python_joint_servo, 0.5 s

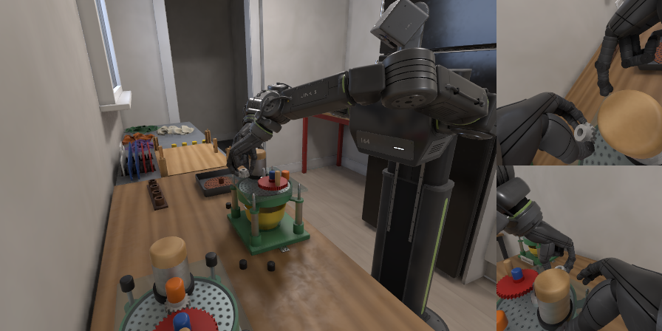R joints 112 80 -113 125 83 -32 61, 488 -208 214, 6 62 -78, 100 1 8, 72, tips 13 -3 105, 20 81 106, 5 82 105, -8 34 55, -18 33 50. L joints 112 0 -112 79 88 -47 51, 557 -140 197, 0 0 -100, -83 56 0, 23, tips 13 -21 105, 20 -57 106, 5 -57 105, -8 -33 50, -18 -34 44. Torso joints 693. Base. Camera 917 503 480, -48 -81 -34, -85 52 -5
right.servo_j([1.959, 1.392, -1.974, 2.177, 1.442, -0.566, 1.068])
right.gripper.move(0.072)
right.move_thumb(0.013, -0.003, 0.105)
right.move_index(0.020, 0.081, 0.106)
right.move_middle(0.005, 0.082, 0.105)
right.move_ring(-0.008, 0.034, 0.055)
right.move_little(-0.018, 0.033, 0.050)
left.servo_j([1.962, 0.008, -1.961, 1.374, 1.537, -0.814, 0.891])
left.gripper.move(0.023)
left.move_thumb(0.013, -0.021, 0.105)
left.move_index(0.020, -0.057, 0.106)
left.move_middle(0.005, -0.057, 0.105)
left.move_ring(-0.008, -0.033, 0.050)
left.move_little(-0.018, -0.034, 0.044)
torso.move(0.693)
base.move(0.000, 0.000, 0.000)

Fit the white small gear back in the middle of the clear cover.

right.servo_j([1.961, 1.395, -1.972, 2.175, 1.451, -0.568, 1.061])
right.move_middle(0.005, 0.082, 0.106)
right.move_little(-0.017, 0.033, 0.050)
left.servo_j([2.149, 0.059, -1.978, 1.644, 1.486, -0.936, 1.307])
left.gripper.move(0.009)
left.move_thumb(0.013, -0.033, 0.102)
left.move_index(0.019, -0.050, 0.104)
left.move_middle(0.005, -0.052, 0.104)
left.move_ring(-0.008, -0.034, 0.048)
left.move_little(-0.018, -0.035, 0.042)
torso.move(0.692)
